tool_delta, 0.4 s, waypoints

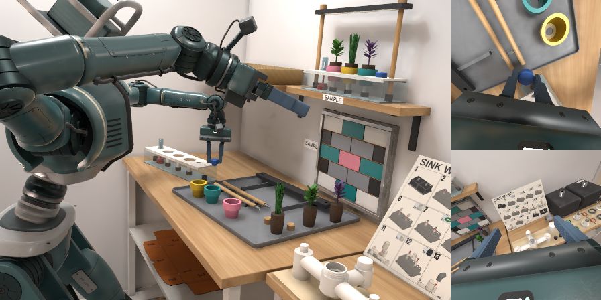R 119 93 755, 90 40 15, 16 0 -99, 110. L -19 403 1500, 0 100 -1, -100 0 9, 31. Base. Camera 517, 1 24 97, 100 -5 0

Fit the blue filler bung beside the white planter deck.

R500500500 L423556496500499500495 B500500500
